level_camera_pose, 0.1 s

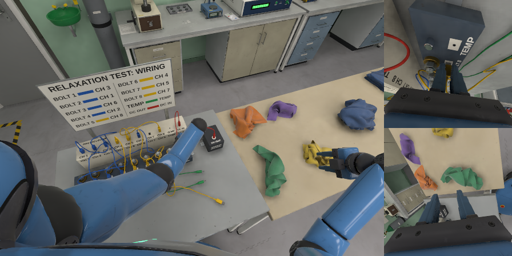R 488 630 313, -9 86 51, 10 51 -85, 40. L -89 835 447, -53 83 -18, 34 1 -94, 15. Base. Head 15 54. Camera 1755, 0 80 59, 100 0 0
R622657328491586551510551415040 L478709362447583482534501406015 B500500500 E500500

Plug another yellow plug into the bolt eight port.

R622657329491586551510551415040 L477711362448583481534500406000
